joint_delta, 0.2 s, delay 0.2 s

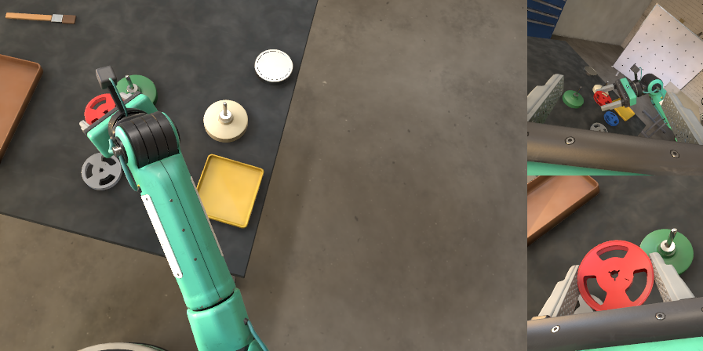R joints 44 -4 -44 80 -135 66 -19, 651 194 111, 28 71 -65, 93 -37 0, 74. L joints 4 40 45 111 -70 81 -16, 482 491 349, 69 -72 -7, -64 -65 40, 110. Torso joints 635. Camera 402 -192 856, 33 10 -94, 42 -91 5

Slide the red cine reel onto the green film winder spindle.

R487488485500475487520493
